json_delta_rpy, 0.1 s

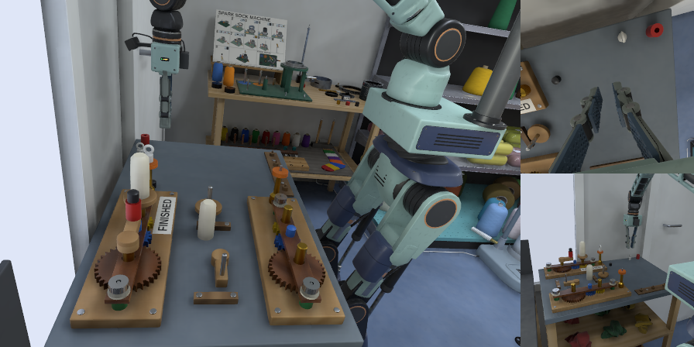R 645 -42 132, -1 0 -100, 1 -100 0, 20. Base. Camera 572 824 447, -19 -87 -46, -98 14 15

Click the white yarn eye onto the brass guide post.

{"arm": {"position": {"x": 16.9, "y": -11.4, "z": -9.2}, "rotation": {"roll": 0.1, "pitch": 0.1, "yaw": 0.3}}}
